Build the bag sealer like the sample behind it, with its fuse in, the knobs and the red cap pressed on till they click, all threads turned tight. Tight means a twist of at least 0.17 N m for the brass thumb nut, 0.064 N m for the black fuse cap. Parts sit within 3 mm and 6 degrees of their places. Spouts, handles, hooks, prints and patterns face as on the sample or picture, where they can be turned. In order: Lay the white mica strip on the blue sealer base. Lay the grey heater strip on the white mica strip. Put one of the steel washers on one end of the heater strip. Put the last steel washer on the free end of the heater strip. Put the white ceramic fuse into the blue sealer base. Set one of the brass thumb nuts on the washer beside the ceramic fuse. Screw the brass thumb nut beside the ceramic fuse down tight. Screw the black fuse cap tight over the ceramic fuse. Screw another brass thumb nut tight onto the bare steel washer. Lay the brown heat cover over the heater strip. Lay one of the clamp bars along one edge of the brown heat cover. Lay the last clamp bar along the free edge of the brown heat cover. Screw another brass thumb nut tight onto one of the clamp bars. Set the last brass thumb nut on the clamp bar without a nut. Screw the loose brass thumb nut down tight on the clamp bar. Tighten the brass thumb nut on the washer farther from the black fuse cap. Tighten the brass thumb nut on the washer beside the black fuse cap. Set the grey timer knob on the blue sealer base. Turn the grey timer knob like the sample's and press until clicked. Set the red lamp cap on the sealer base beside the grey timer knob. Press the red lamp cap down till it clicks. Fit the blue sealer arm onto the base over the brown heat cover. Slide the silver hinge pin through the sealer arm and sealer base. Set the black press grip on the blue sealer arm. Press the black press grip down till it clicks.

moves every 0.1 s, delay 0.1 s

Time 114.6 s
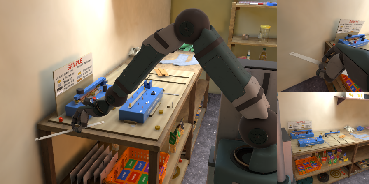C522 R442641505449582475456500590004t519533606i518559608m506545564e539536466

B442500500
B440500500
B438500500
B435500499
B432500499
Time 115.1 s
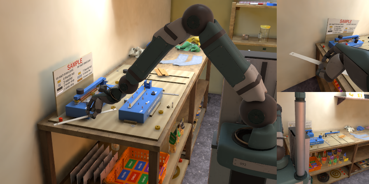C522 R451641535449582475456500590004t519533606i518559608m506545564e548536496

B431500499
B429500500
B428500500
B426500499
B425500499
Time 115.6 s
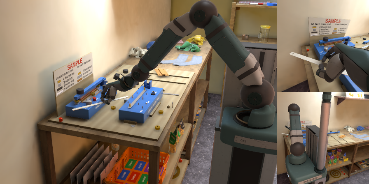C522 R463641570449582475456500590004t519533606i518559608m506545564e559536531

B423500499
B423500500
B422500499
B422500499
B422500499
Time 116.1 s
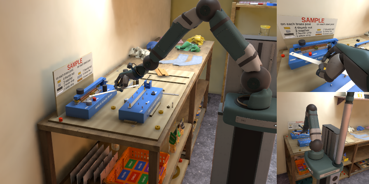C522 R475641610449582475456500590004t519533606i518559608m506545564e572536570

B422500500
B422500500
B422500499
B424500499
B425500499
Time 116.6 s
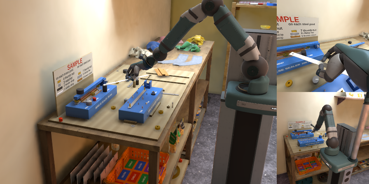C522 R488641650449582475457500590004t519533606i518559608m506545564e585536609

B426500500
B426500499
B428500499
B430500499
B432500500
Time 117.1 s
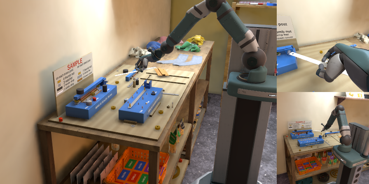C522 R501641687449582476457500590004t519533606i518559608m506545564e597536647

B434500500
B436500500
B439500499
B441500499
B444500499
